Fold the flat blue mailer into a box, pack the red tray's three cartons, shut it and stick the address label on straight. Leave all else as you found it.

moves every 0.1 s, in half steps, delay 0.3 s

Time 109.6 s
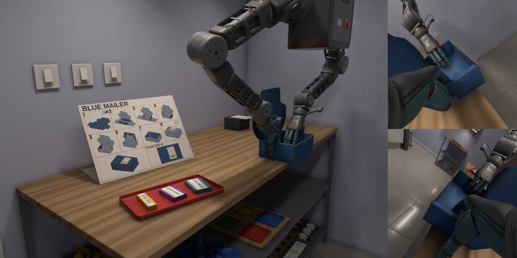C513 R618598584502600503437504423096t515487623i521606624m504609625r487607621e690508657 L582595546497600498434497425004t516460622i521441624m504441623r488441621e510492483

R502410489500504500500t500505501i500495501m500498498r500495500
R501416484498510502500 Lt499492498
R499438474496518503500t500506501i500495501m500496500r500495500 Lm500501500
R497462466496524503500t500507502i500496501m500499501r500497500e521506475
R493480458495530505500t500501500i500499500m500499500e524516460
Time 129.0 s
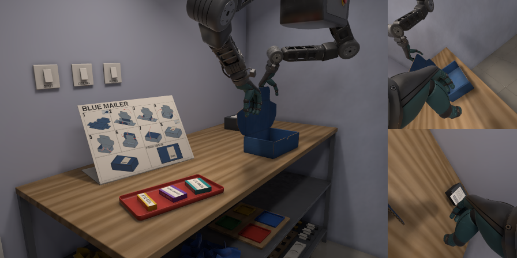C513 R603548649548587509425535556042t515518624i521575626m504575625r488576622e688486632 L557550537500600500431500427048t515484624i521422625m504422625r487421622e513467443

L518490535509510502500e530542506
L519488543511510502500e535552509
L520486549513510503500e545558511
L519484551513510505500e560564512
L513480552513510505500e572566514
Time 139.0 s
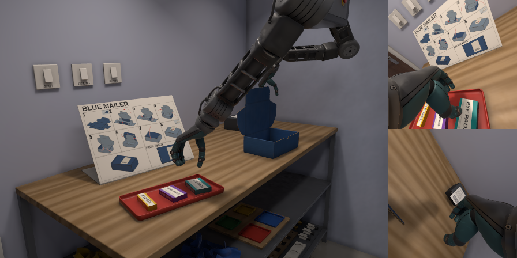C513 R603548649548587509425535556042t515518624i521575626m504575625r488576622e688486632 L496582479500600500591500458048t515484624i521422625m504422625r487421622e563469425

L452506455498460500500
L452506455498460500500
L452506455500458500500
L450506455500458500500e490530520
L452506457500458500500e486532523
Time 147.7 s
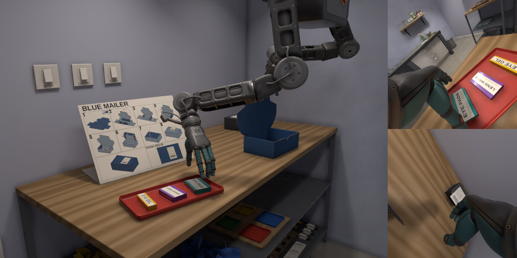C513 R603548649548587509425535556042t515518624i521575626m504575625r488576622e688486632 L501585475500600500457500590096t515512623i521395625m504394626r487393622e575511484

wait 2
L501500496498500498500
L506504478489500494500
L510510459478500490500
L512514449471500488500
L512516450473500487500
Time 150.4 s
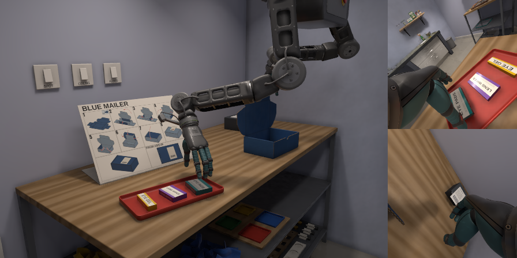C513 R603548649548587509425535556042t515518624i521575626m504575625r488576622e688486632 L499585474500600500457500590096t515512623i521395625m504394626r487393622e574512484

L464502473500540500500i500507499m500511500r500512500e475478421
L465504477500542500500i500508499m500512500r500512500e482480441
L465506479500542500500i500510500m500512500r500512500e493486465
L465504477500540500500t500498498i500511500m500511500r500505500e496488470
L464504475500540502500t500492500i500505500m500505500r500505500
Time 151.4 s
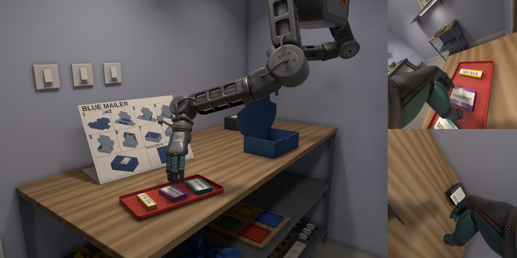C513 R603548649548587509425535556042t515518624i521575626m504575625r488576622e688486632 L484587465500600500516500599054t515489625i521420626m504420626r487420622e567505461

L465504477500540500500t500499500i500500499m500501500
L465504477502540502500t500499500i500498500m500499500e481470457
L464504475502540502500
L464502475500542500500
L465504477500542500500
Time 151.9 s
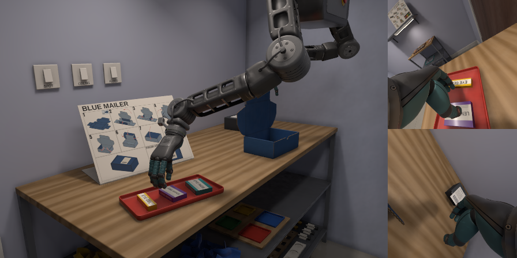C513 R603548649548587509425535556042t515518624i521575626m504575625r488576622e688486632 L475588459501600499549500587046t515484624i521424625m504423625r487421622e564500452

L463504479500540500500
L466504476500538500500
L474510483500530500500
L483520489500518502500
L493530497500508502500
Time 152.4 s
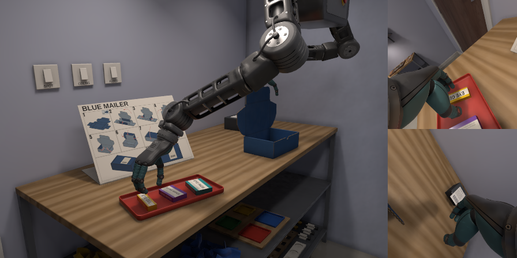C513 R603548649548587509425535556042t515518624i521575626m504575625r488576622e688486632 L466589453500600500577500564049t515485625i521421625m504421625r487421622e557492443

L498532500
L500534500
L500532500
L500520502
L502508500
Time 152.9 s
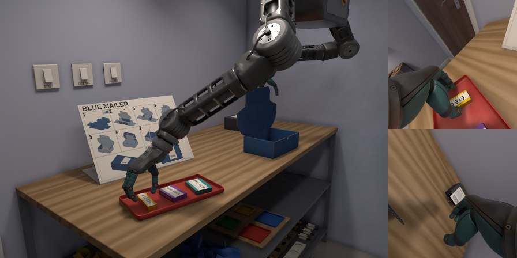C513 R603548649548587509425535556042t515518624i521575626m504575625r488576622e688486632 L462595451500600500586500552049t515485625i521421625m504421625r487421622e553492443

hold
Lt500494500i500506500m500506500r500506500
Lt500488500i500512500m500512500r500512500
Lt500488500i500512500m500512500r500512500
Lt500489500i500512500m500512500r500512500
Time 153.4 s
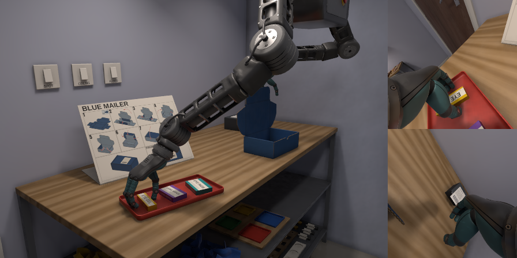C513 R603548649548587509425535556042t515518624i521575626m504575625r488576622e688486632 L462599451500600500585500552049t515485625i521421625m504421625r487421622e552494446

Lt500496500i500506500m500505500r500506500
Lt500499499i500501499m500501499r500506500
Lt500493498i500502499m500500499r500501499
Lt500488497i500504499m500501499r500502499
Lt500486497i500506499m500503499
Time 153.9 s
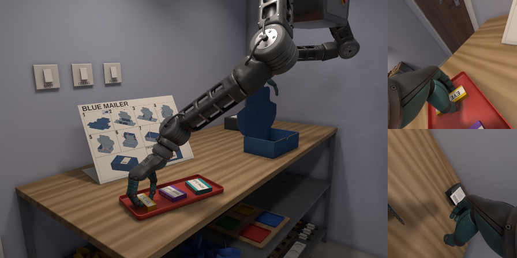C513 R603548649548587509425535556042t515518624i521575626m504575625r488576622e688486632 L462599451500600500585500552025t515475625i521435626m504435626r487436622e552494446

Lt500488497i499507498r500501500
Lt500488497i499508498m500504499
hold
Lr501502499
hold
Lt500494499i500504499m500502499r500501500
Lt500499500i500499500m500499500r499500500
Lt500502500i500498500m500498500r499497500
Lt500504500i500496500m500496500r500495500
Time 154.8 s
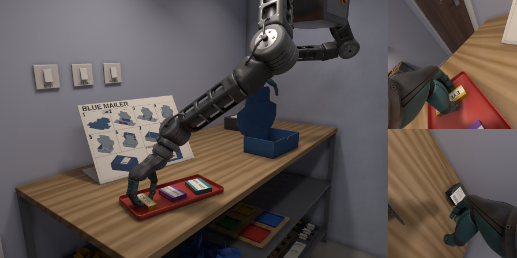C513 R603548649548587509425535556042t515518624i521575626m504575625r488576622e688486632 L462599451500600500585501552024t516473624i521435626m504436625r488437622e552494446

Lt500510500i500489500m500489500r500487500
Lt500511500i500488500m500488500
Li500492500r500491500
Lt499502500
Lr501498500
hold
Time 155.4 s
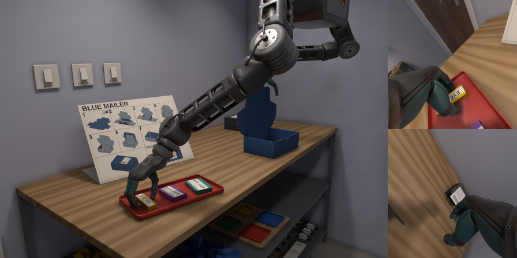C513 R603548649548587509425535556042t515518624i521575626m504575625r488576622e688486632 L462599451500600500585500552044t516483625i521424626m504425625r487425622e552494446

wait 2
L500486500e497488486
L498464500
L498446498
L498442500502500498500
L500454502
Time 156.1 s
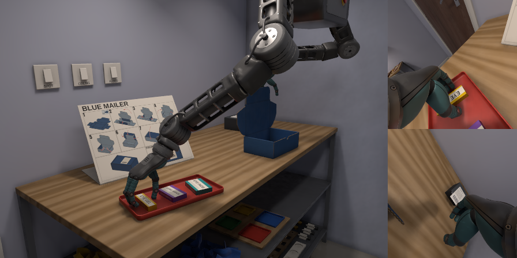C513 R603548649548587509425535556042t515518624i521575626m504575625r488576622e688486632 L462597451500600500585501552049t515485625i521421626m504421625r488421622e552494445

L500470500
L500488500
hold
hold
hold
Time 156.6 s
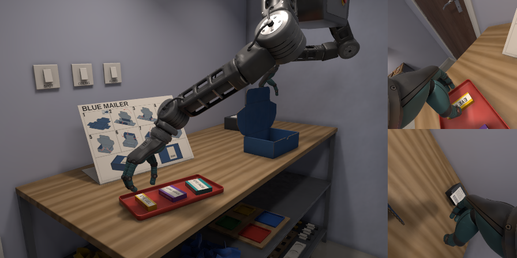C513 R603548649548587509425535556042t515518624i521575626m504575625r488576622e688486632 L462586451501600500585499552049t515485625i521421626m504421625r488421622e554487438

hold
L535506519500492500500t500496500i500502500m500501500r500503500
L569514539500484500500t501492499i500505499m500502500
L593522552500480500500t500497500i500502500m500501500e568526523
L580520549500482500500t500494499i500504499m500503499
L549520531500488500500t500502500i501500500m500502500
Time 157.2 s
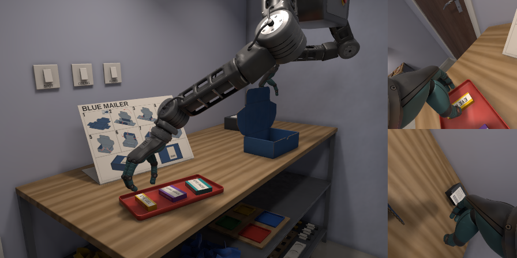C513 R603548649548587509425535556042t515518624i521575626m504575625r488576622e688486632 L463586452500600500585500553048t515484625i521422626m504421625r488422622e555488438

L524526516
L505530503i500499500
L500530500t500502500
L500532500
L502530502
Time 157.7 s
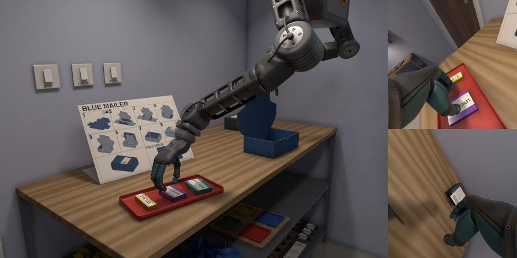C513 R603548649548587509425535556042t515518624i521575626m504575625r488576622e688486632 L479592461501600500577499563040t515480624i521425625m504424625r488424622e567493444

L504528499t501494500i500505500m500506500r500506500
L510526500t502488501i500511500m500512500r500512500
Lt503488501i500511500m500512500r500513500
Lt503488501m500505500r500506500
L512526498495498503500t504487500i500504500m500504500r500504500
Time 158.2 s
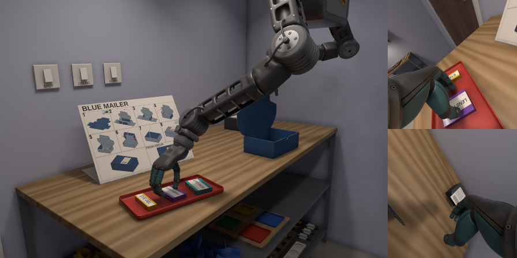C513 R602548648548587509425535556042t515518624i521575626m504575625r488576622e688486632 L478595461501600502578498563044t512485624i521426625m504426625r488425622e566495446

Lt504485500
Lt504491499i500502500m500503500
Lt504485497i500506499m500503499
Lt505481496i500508498m500506498r500508500
hold
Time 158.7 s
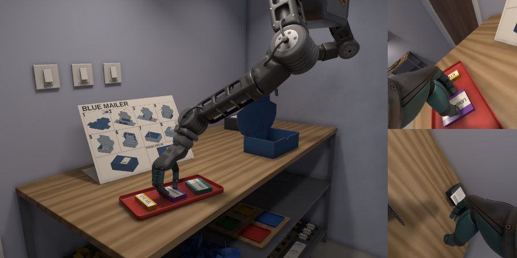C513 R602548648548587509425535556042t515518624i521575626m504575625r488576622e688486632 L478595462502600503578497563029t511481625i521438625m504438626r488438622e566495446

hold
hold
Lt505482497i500503499m500504499r500498500
Lt504489498i500495500m500497499r499491500
Lt504497500i500486501m500491500r500483500
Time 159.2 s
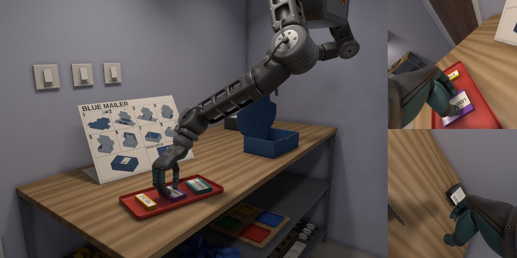C513 R602548648548587509425535556042t515518624i521575626m504575625r488576622e688486632 L478595462502600502578497563027t511482625i521442625m504439626r488446622e566495446

Lt504500500i500484501m500491500r500482500
Lm500489500
Lt504499501r500494499
Lt505498501
Lt505497501r500499500
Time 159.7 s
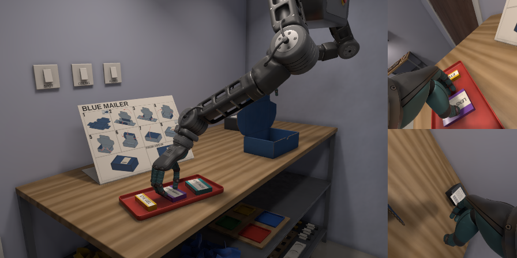C513 R602548648548587509425535556042t515518624i521575626m504575625r488576622e688486632 L478595461502600502577497563039t512483624i521427626m504430625r488428622e566495446

Lt506496501
hold
L513512501t506495501
L513490501t507495501e509496494
L511474502495498505500t506496500
L508464498493498506500t501499500
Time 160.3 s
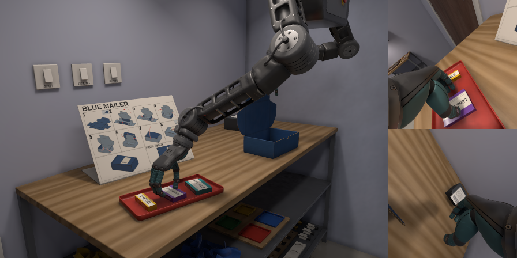C513 R602548648548587509425535556042t515518624i521575626m504575625r488576622e688486632 L478595461502600502577497563044t513484624i521425626m504425625r487424622e566495446

L507472496493498506500t497502500
L508486498t496503500
L504494499498500502500
hold
hold
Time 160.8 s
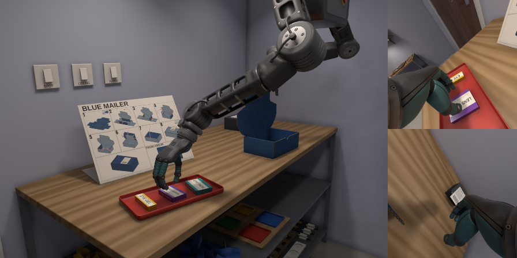C513 R603548649548587509425535556042t515518624i521575626m504575625r488576622e688486632 L481590461499600498577502564040t517480625i521425626m504425625r487424622e569493444

L500502500
hold
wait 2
L463500481502504500500t500501500i500499500m500499501r500499500
L427498464502510498500
L402496453504512497500m500499500e421486484
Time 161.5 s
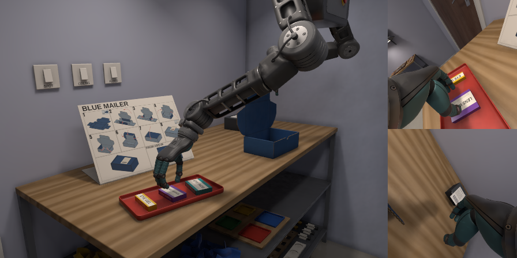C513 R603548649548587509425535556042t515518624i521575626m504575625r488576622e688486632 L481589461498600498577503564042t515482625i521425626m504425625r487424622e570493444

L413500457504510497500e426486489
L445514471502506500500e447496501
L475526487
L495536497
L500534500500500500500
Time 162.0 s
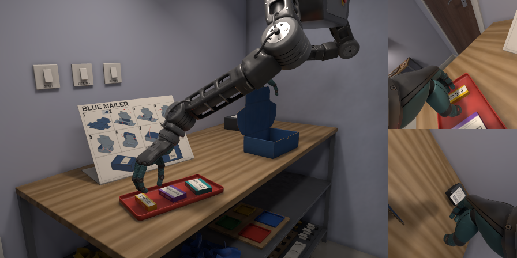C513 R603548649548587509425535556042t515518624i521575626m504575625r488576622e688486632 L465589453500600500581500559044t515483625i521424626m504424625r487424622e557491441

L500532500
L500528500
L500520500
hold
hold
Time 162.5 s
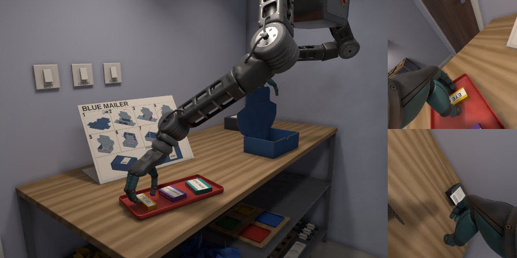C513 R603548649548587509425535556042t515518624i521575626m504575625r488576622e688486632 L462596451500600500582500558044t515483625i521424626m504424625r487424622e552494445

Lt500493500i500507500m500506500r500506500
Lt500487500i500513500m500512500r500512500
Lt500487500i500513500m500512500r500512500
Lt500488500i500507500m500512500r500511500
Lt500498499i500503499m500501500
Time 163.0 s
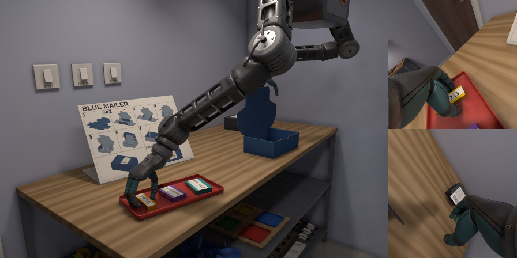C513 R603548649548587509425535556042t515518624i521575626m504575625r488576622e688486632 L462599451500600500582500558042t515482625i521426626m504425625r487425622e552495447

Lt500493498i500504499r500502499
Lt500487496i499506498m501500498r500503499
Lt500484496i499507498m501502499
Lt500486496m500503499r501502499
Li500508498
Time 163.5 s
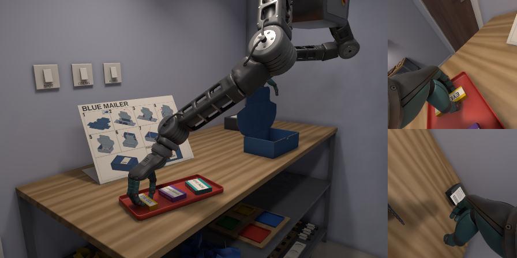C513 R603548649548587509425535556042t515518624i521575626m504575625r488576622e688486632 L462599451500600500582500558025t516475625i521436626m504435626r487437622e552495447

hold
Lt499488497m500502499
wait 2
L500468500
L502436502500502500500
L505422503500506500500
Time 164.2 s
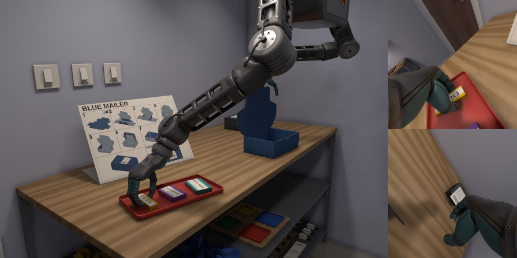C513 R603548649548587509425535556042t515518624i521575626m504575625r488576622e688486632 L462599451500600500582500558024t516473625i521435626m504435625r488436622e552495447

L515436511500512500500e519458453
L523456522500522500500
L533472530500528500500
L540484537500534500500
L545490542500538500500
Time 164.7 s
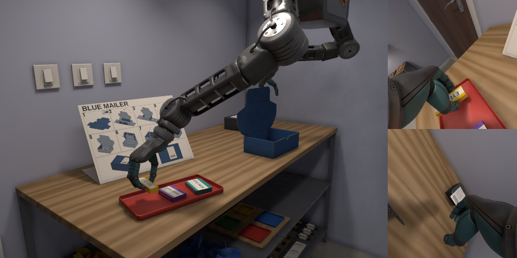C513 R603548649548587509425535556042t515518624i521575626m504575625r488576622e688486632 L464585453500600500585500553024t516473625i521435626m504435625r488436622e556488439

L547494541500542498500
L547496541500542500500
L545496542500542500500e508466478
L548496543502540500500e504466479
L545494542500540500500
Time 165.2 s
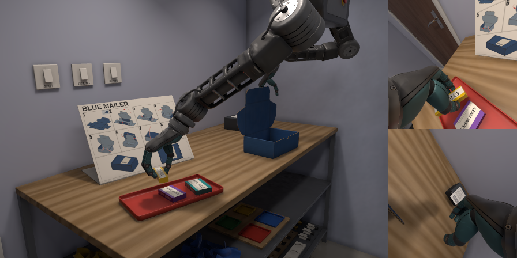C513 R603548649548587509425535556042t515518624i521575626m504575625r488576622e688486632 L475581462500600499597500524024t516473625i521435626m504435625r488436622e561480432

L547496541500540500500
L547496541500542498500
L545494542502542498500
L545494542500540500500
L548496543500540500500
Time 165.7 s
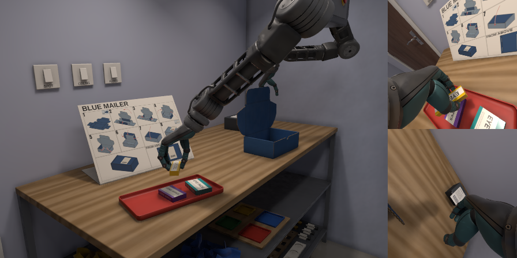C513 R603548649548587509425535556042t515518624i521575626m504575625r488576622e688486632 L487580473500600500599500489024t516473625i521435626m504435625r488436622e563473427

L548496543500540500500
L545494540500540500500
L547494541500540500500t498488497r500502499
L548496543500542500500
L546496544500542500500
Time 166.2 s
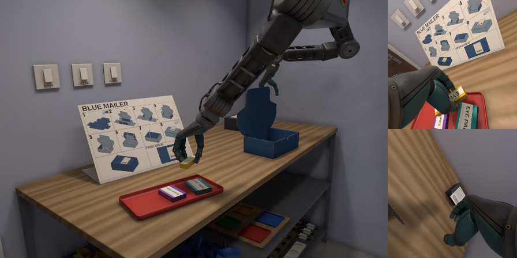C513 R603548649548587509425535556042t515518624i521575626m504575625r488576622e688486632 L498579483500600500589500455024t516473625i521435626m504435625r488436622e561467424

L545494542500540498500
L547494541500540498500
L545494542502540498500
L545496542500540500500
L546496544500540500500
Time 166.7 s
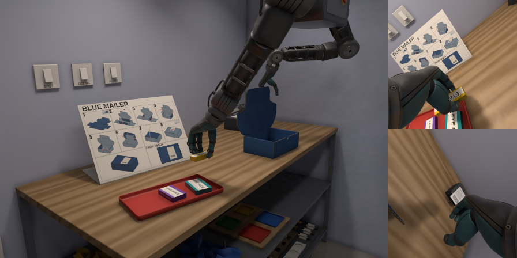C513 R603548649548587509425535556042t515518624i521575626m504575625r488576622e688486632 L510577493500600499568500427024t515473624i521435626m504435625r487436622e555463422

L546494546500542500500
L546494544500542500500
L545494542500540500500
L548494543500540498500
L548494543500540498500
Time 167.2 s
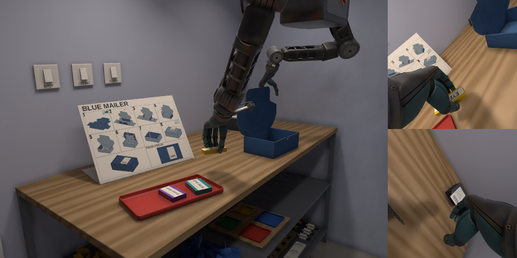C513 R603548649548587509425535556042t515518624i521575626m504575625r488576622e688486632 L522576504500600500538500408024t515473625i521435626m504435625r487436622e543460424

L546494544500542500500
L547496541500540500500
L545496542500540498500
L547494541500540498500
L547494541500542498500e459516537
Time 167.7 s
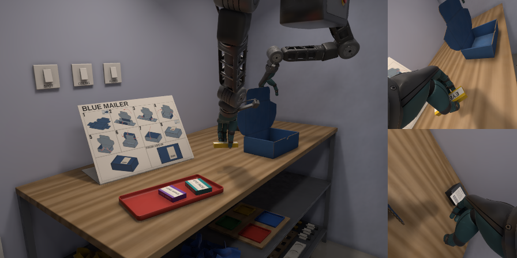C513 R603548649548587509425535556042t515518624i521575626m504575625r488576622e688486632 L534575515499600500504500400024t515473625i521435626m504435625r487436622e527460430

L549494541500542498500e463520538
L550494543500542498500e464524542
L548494543500540500500e463526547
L550494545500540500500
L551496547500538500500
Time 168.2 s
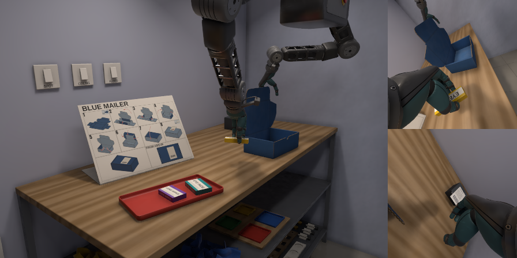C513 R603548649548587509425535556042t515518624i521575626m504575625r488576622e688486632 L546573525500600500469500405024t515473625i521435626m504435625r487436622e516463439

L553496550500534498500
L556498554500530498500
L559498559500526500500
L563500567500520500500t500488497m500501500r500502499
L566504574500514500500
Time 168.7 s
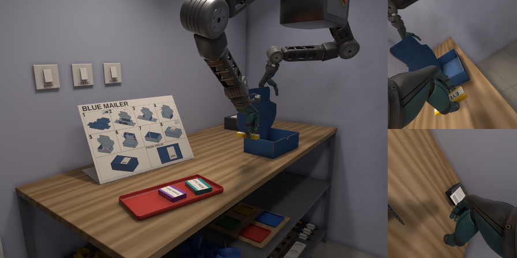C513 R603548649548587509425535556042t515518624i521575626m504575625r488576622e688486632 L558572536500600500441500419024t515473625i521435626m504435625r487436622e508471451

L570506581
L575506587
L577508586
L575508587
L570506583
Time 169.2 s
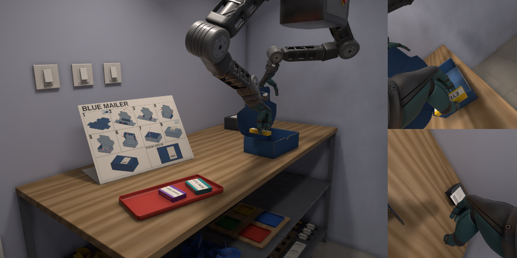C513 R603548649548587510425535556042t515518624i521575626m504575625r488576622e688486632 L575573554500600500430500428024t515473624i521435626m504434625r487435621e511487467

L564506574
L545504550
L524502526
hold
L500500502
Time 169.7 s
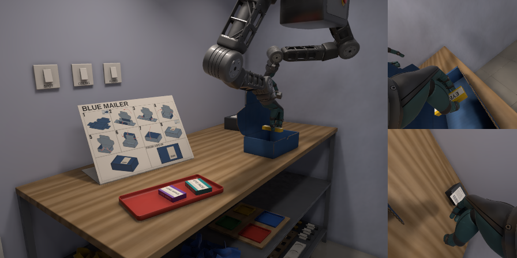C513 R603548649548587510425535556042t515518624i521575626m504575625r488576622e688486632 L592575574500600500431500428024t515473624i521435626m504434625r487435621e523502486

hold
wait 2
L496524503
L493550506500498500500
L493570506
L496572503
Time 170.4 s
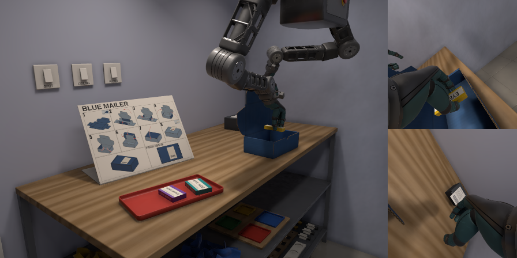C513 R603548649548587509425535556042t515518624i521575626m504575625r488576622e688486632 L594575576500600500431500428024t515473624i521435626m504434625r487435621e525504489

L498568500
L498560500
L498550500
L498538500
L500522500
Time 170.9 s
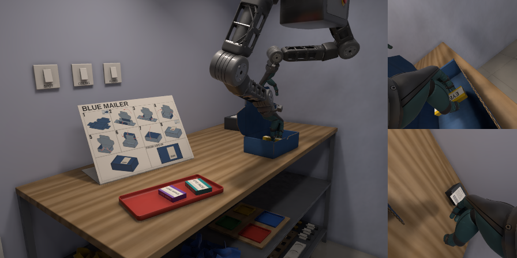C513 R603548649548587509425535556042t515518624i521575626m504575625r488576622e688486632 L593590577500600500431500427024t515473624i521435626m504434625r487435621e529506492

hold
hold
hold
Lt501494499i500504499r500501500
Lt500501500i500501500m500501500r500500501
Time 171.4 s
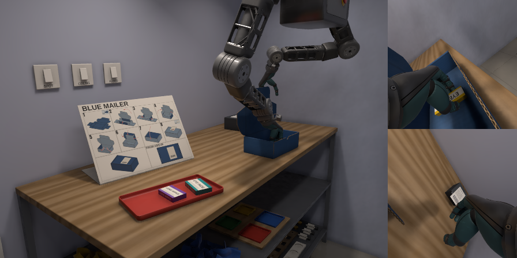C513 R603548649548587509425535556042t515518624i521575626m504575625r488576622e688486632 L593598577500600500431500427024t515473624i521435626m504434625r487435621e531507495

Lt500502500i500498500m500498500r500498500
Lt500504500i500496500m500495500r500496500
Lt500505500i500491500m500493500r500493499
hold
Lt500501500i500496500
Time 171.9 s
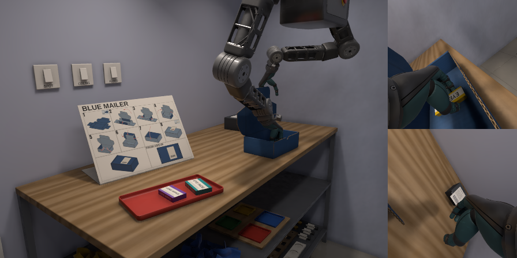C513 R603548649548587509425535556042t515518624i521575626m504575625r488576622e688486632 L593598577500600500431500427027t515476625i521434626m504434625r487434622e531507495

hold
L500480500i500501500
L500442500
L502410500e473484477
L505398495
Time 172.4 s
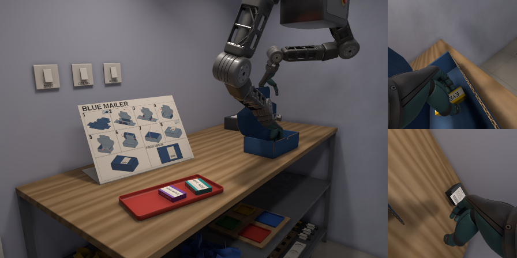C513 R603548649548587509425535556042t515518624i521575626m504575625r488576622e688486632 L593598577500600500431500427038t515479625i521427626m504427626r487428621e531507495

L503414487500494498500t500511500i500489500m500489500r500489500
L495442475500482498500t500522500i500478500m500478500r500479501
L485472466500470498500t500526499i500474499m500478500r501480501
L476488462502462498500m500482499r501484499
L470496463502458498500t500509499r500489499
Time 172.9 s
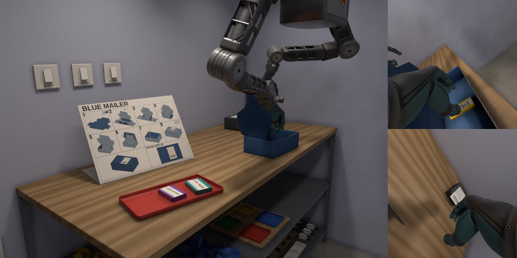C513 R603548649548587509425535556042t515518624i521575626m504575625r488576622e688486632 L593577575501600500433501425049t515485625i521421626m504421626r487421621e526504489

L468500464502458498500i500498500
L470500465502458498500
L470498465502458498500
L470498463502458498500
L470498461502458498500
